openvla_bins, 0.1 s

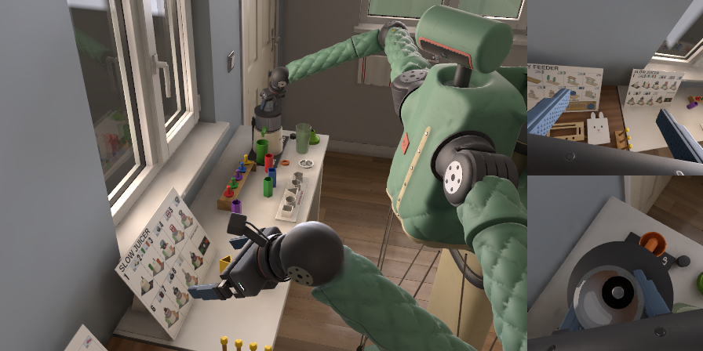R 19 -331 2310, -27 50 82, 84 -29 45, 47. L -76 152 812, -68 21 70, 51 -55 67, 110. Base. Camera 1230, 1 -84 -55

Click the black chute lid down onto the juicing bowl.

128 130 129 128 128 128 85 128 128 128 128 128 128 255 128 128 128
